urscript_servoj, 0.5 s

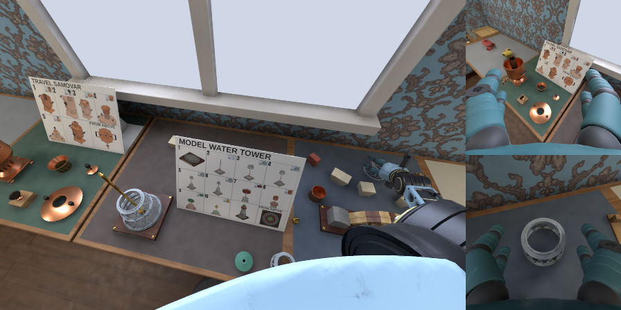R joints -28 43 27 65 40 -15 108, 319 -749 69, 56 -56 -62, -71 -71 0, 105, tips 19 -61 131, 19 60 131, -19 60 131, -19 -60 131. L joints -10 52 51 127 56 -73 102, 470 500 509, 91 16 -38, 17 -98 0, 112, tips 19 66 131, 19 -66 131, -19 -66 131, -19 66 131. Torso joints 792. Base. Head -18 54. Camera 120 -23 723, 56 -18 -81, -31 -95 0
servoj([-0.4962, 0.7588, 0.4739, 1.1421, 0.6960, -0.2663, 1.8928]) # right
rq_move(16) # right
set_thumb([0.019, -0.061, 0.131]) # right
set_index([0.019, 0.060, 0.131]) # right
set_middle([-0.019, 0.060, 0.131]) # right
set_ring([-0.019, -0.060, 0.131]) # right
servoj([-0.1671, 0.9002, 0.8846, 2.2139, 0.9704, -1.2792, 1.7771]) # left
rq_move(0) # left
set_thumb([0.019, 0.066, 0.131]) # left
set_index([0.019, -0.066, 0.131]) # left
set_middle([-0.019, -0.066, 0.131]) # left
set_ring([-0.019, 0.066, 0.131]) # left
set_torso([0.792])
set_base([0.000, 0.000, 0.0000])
set_head([-0.3150, 0.9426])

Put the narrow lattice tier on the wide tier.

servoj([-0.3105, 0.8460, 0.1731, 0.8576, 0.8792, -0.0903, 1.8339]) # right
rq_move(39) # right
set_thumb([0.019, -0.056, 0.131]) # right
set_index([0.019, 0.055, 0.131]) # right
set_middle([-0.019, 0.055, 0.131]) # right
set_ring([-0.019, -0.055, 0.131]) # right
set_head([-0.3151, 0.9411])
